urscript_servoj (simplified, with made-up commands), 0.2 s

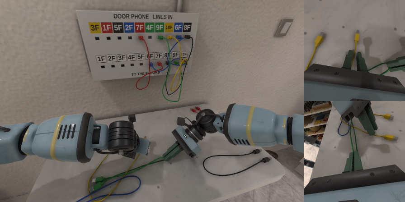R joints 128 26 -118 74 -20 58 -98, 553 -45 770, -30 73 -62, 92 39 0, 3. L joints 121 29 -98 105 -125 69 71, 589 66 767, 50 -14 -86, -25 -97 1, 15. Torso joints 283. Base. Head 2 31. Camera 241 3 1207, 86 3 -51, 3 -100 0
right: servoj([2.2315, 0.4523, -2.0577, 1.2905, -0.3548, 1.0142, -1.7079])
right: rq_move(248)
left: servoj([2.1070, 0.4978, -1.7052, 1.8350, -2.1861, 1.1969, 1.2310])
left: rq_move(221)
set_torso([0.283])
set_base([0.000, 0.000, 0.0000])
set_head([0.0348, 0.5401])

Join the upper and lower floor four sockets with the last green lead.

right: rq_move(255)
left: servoj([2.0854, 0.4882, -1.7127, 1.8185, -2.2132, 1.1875, 1.2417])
set_base([0.000, 0.000, 0.0001])
